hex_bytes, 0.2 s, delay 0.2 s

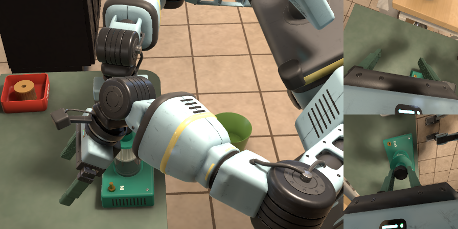R -107 802 850, -1 100 0, 100 0 8, 35. L -192 732 644, -57 82 -8, -13 0 99, 100. Base. Camera 1786, 0 67 74, 100 0 0

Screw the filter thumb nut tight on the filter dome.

8077FE7FF8017F82BE8C5800800800800800800164800800800
